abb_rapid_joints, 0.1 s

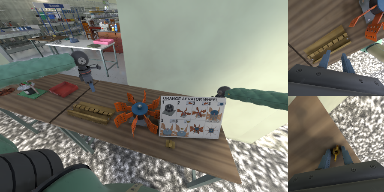R joints 90 45 -119 77 -83 61 -128, 883 -414 12, 0 0 -100, -38 -93 0, 34. L joints 119 88 -117 122 92 -91 -10, 567 532 283, -1 0 -100, -70 -71 1, 36. Torso joints 730. Base. Camera 142 26 697, 72 21 -66, 28 -96 0
T_ROB_R: MoveAbsJ [89.7,45.2,-119.0,76.8,-83.1,61.1,-127.8], vmax, fine, tool0;
T_ROB_R: g_MoveTo 33.6;
T_ROB_L: MoveAbsJ [118.7,87.8,-117.4,122.4,91.7,-90.5,-10.3], vmax, fine, tool0;
T_ROB_L: g_MoveTo 36.1;
Set_torso [729.9];
Set_base [0.0,0.0,0.0];

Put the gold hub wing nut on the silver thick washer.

T_ROB_R: MoveAbsJ [89.7,45.1,-119.0,76.7,-83.2,61.1,-127.7], vmax, fine, tool0;
T_ROB_R: g_MoveTo 0.0;
Set_base [0.1,-0.1,0.0];
